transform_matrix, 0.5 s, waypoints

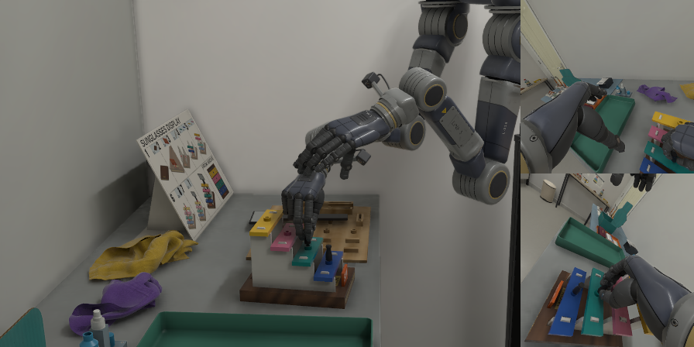R 525 224 927, 13 25 -96, 50 82 28, 5, tips 15 36 124, 23 57 125, 6 55 125, -10 43 56, -22 42 51. L 512 352 1099, 46 -15 -87, -80 -49 -34, 96, tips 15 12 123, 21 -106 124, 4 -106 125, -13 -107 122, -28 -104 102. Base. Camera 751 1622 1438, -9 -96 -26, -99 11 -4
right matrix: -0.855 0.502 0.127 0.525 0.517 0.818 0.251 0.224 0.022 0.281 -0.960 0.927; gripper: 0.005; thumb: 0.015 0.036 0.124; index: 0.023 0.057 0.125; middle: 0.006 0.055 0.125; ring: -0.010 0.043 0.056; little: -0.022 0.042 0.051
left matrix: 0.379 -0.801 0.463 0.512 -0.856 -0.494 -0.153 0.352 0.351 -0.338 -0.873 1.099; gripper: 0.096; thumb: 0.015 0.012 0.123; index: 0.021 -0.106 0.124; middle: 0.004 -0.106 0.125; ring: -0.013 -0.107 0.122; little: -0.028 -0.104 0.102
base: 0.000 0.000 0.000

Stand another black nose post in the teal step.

right matrix: -0.855 0.502 0.126 0.526 0.517 0.818 0.250 0.225 0.022 0.280 -0.960 0.922; gripper: 0.000; thumb: 0.017 0.049 0.120; index: 0.022 0.049 0.122; middle: 0.006 0.051 0.123
left matrix: 0.379 -0.801 0.464 0.512 -0.856 -0.494 -0.153 0.352 0.351 -0.339 -0.873 1.100
